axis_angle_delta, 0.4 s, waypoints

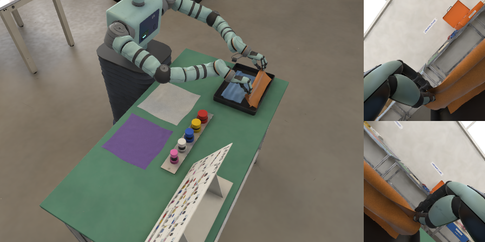R 746 -43 93, 56 1 -83, 83 1 56, 0, tips 13 31 105, 18 41 105, 3 38 106. L 741 166 93, 56 2 -83, -83 -2 -56, 0, tips 12 -30 105, 18 -41 105, 4 -41 105. Base. Camera 982 -1135 1103, -33 56 -76, 87 50 0

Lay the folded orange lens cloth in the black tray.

right position: -7.8 0.0 -3.5; rotation: -0.01 1.00 0.00 11.4; thumb: 0.0 1.2 -0.4; index: -0.1 -0.8 -0.3; middle: 0.1 -0.3 -0.2
left position: -7.7 -0.1 -3.6; rotation: -0.04 1.00 0.00 11.5; thumb: 0.2 -1.2 -0.4; index: -0.1 0.7 -0.3; middle: 0.0 0.3 -0.2
base: 0.0 0.0 0.0
